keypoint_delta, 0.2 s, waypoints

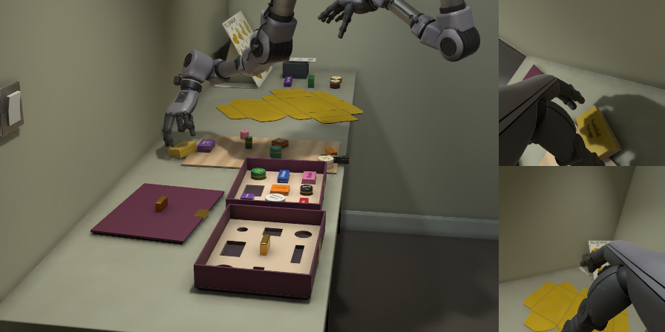R 270 342 2347, -56 82 7, -43 -36 83, 96, tips 15 -12 123, 26 105 124, 5 106 125, -16 106 122, -40 102 103. L -203 619 2010, 13 99 -2, 58 -6 82, 88, tips 15 5 125, 25 -98 126, 5 -98 126, -11 -40 66, -27 -37 59. Base. Camera 676, 0 33 94, 100 0 0

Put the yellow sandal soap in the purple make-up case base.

R500500500 L500502499497500498503501506t500500500m500500500r500500499l500500500 B500500500
